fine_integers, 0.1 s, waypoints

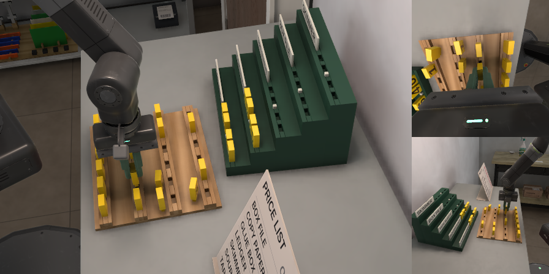R 298 -315 71, -1 0 -100, -91 40 1, 11. Base. Camera 49 -1020 901, 36 60 -72, 82 -57 -6
29816,-31532,7085,17114,-26256,-34,1085,0,0,0

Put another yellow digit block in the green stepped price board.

32680,-31536,10651,16946,-26442,-70,0,0,0,0
